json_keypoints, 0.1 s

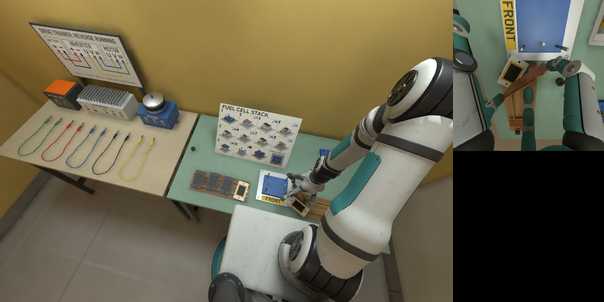R 379 -81 114, -1 -1 -100, 59 -80 0, 144, tips 0 -119 127, 56 -16 148, 68 94 130, 2 -3 137, -55 -16 148. Base. Camera 8 203 963, 50 13 -86, 25 -97 0
{"arm": {"points": [379.3, -80.1, 234.4, 330.0, -14.9, 114.3, 427.3, -146.5, 114.5], "thumb": [0.0, -119.0, 127.1], "index": [56.0, -16.2, 147.7], "middle": [68.2, 94.5, 129.8], "ring": [2.4, -3.2, 136.7], "little": [-55.3, -16.1, 147.8]}, "base": [0.0, 0.0, 0.000]}

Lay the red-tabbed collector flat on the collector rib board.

{"arm": {"points": [387.7, -28.2, 234.2, 327.8, 27.1, 114.2, 447.0, -84.1, 114.2], "thumb": [0.0, -118.7, 127.9], "index": [43.9, -14.1, 147.0], "middle": [69.4, 95.4, 128.5], "ring": [2.7, -2.9, 137.0], "little": [-43.1, -13.9, 146.9]}}
